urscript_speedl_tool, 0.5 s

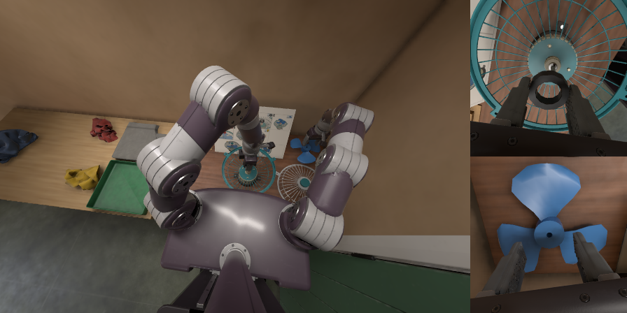R 439 783 482, 0 100 0, -100 0 -3, 63. L 60 676 306, -1 100 1, 5 1 -100, 48. Base. Camera 866, 0 89 45, 100 0 0

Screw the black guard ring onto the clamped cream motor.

speedl(in_tool([0.000, 0.000, 0.000, 0.00, 0.00, 0.00]), a=5) # right
rq_move(84) # right
speedl(in_tool([0.015, 0.009, 0.093, 0.00, 0.00, -0.30]), a=5) # left
rq_move(153) # left
set_base([0.000, 0.000, 0.000])
